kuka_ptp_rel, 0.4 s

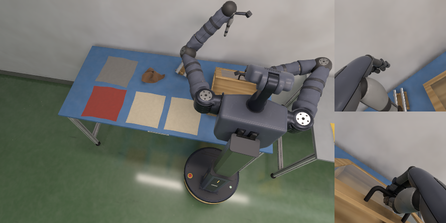R joints 102 18 -103 129 -131 93 -67, 439 1 1227, 17 0 -98, 98 3 17, 0, tips 15 42 124, 22 51 124, 4 48 124, -13 49 121, -28 56 110. L joints 88 30 -40 93 55 -115 40, 580 196 1460, 0 0 -100, -100 0 0, 96, tips 15 12 123, 21 -106 124, 4 -106 125, -13 -107 122, -28 -104 102. Torso joints 915. Base. Camera -499 228 2341, 44 16 -88, 27 -96 -4

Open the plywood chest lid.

R: PTP_REL {A1 1.84, A2 1.39, A3 1.77, A4 -3.60, A5 2.39, A6 -2.62, A7 -4.75}
L: PTP_REL {A1 -0.03, A2 0.04, A3 0.01, A4 -0.04, A5 0.00, A6 0.05, A7 -0.06}
